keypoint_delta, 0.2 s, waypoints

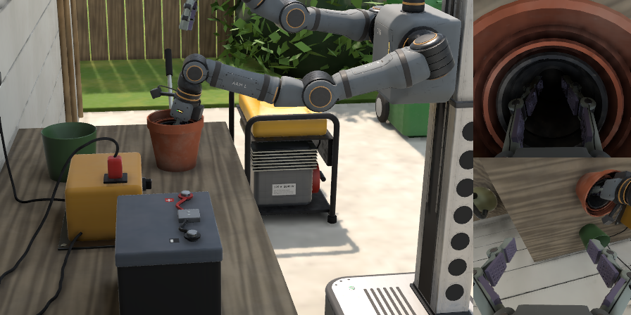R -143 434 2208, -24 95 -18, -5 -20 -98, 106. L -165 707 1988, -27 96 8, 28 0 96, 43. Camera 757, 0 35 94, 100 0 0

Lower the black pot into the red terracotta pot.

R500500500501500500500500500 L500507501502499505499499494
